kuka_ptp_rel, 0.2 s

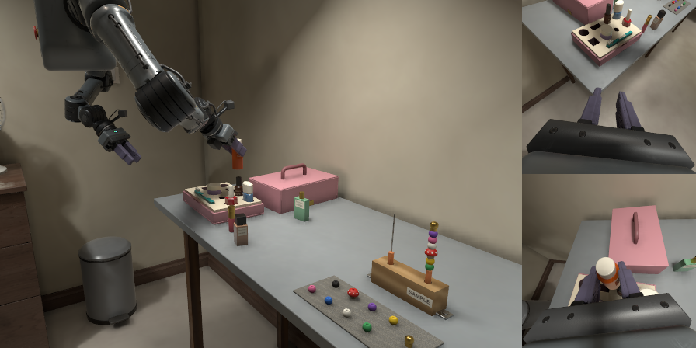R joints 19 52 -67 126 10 -53 -129, 434 -120 189, 71 28 -65, 37 -93 0, 34. L joints 21 58 -127 136 59 -26 -173, 141 103 147, 50 -54 -68, -73 -68 0, 29. Torso joints 538. Base. Camera -67 -1310 453, 43 87 -26, 90 -44 -1

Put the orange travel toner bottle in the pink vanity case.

R: PTP_REL {A1 0.61, A2 -6.60, A3 -3.74, A4 -2.99, A5 4.97, A6 -0.74, A7 -6.62}
R: GRIP(0.4)
L: PTP_REL {A1 -0.05, A2 -0.04, A3 -0.01, A4 -0.01, A5 0.05, A6 0.01, A7 -0.05}
